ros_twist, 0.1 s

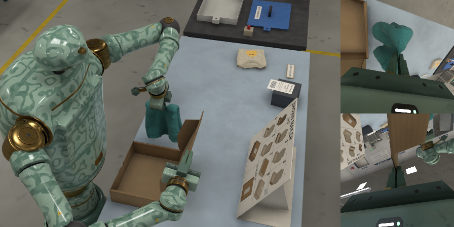R 497 -14 303, -5 100 1, -99 -5 15, 2. L 302 280 221, -2 40 -92, -4 91 40, 5. Base. Camera 775 -978 1366, -25 71 -66, 95 32 -1

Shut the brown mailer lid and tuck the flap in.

right_twist: {linear: {x: 0.000, y: 0.000, z: 0.000}, angular: {x: 0.00, y: 0.00, z: 0.00}}
right_gripper: {position: 0.000}
left_twist: {linear: {x: 0.000, y: 0.000, z: 0.000}, angular: {x: 0.00, y: 0.00, z: 0.00}}
left_gripper: {position: 0.003}
cmd_vel: {linear: {x: 0.000, y: 0.000}, angular: {z: 0.00}}
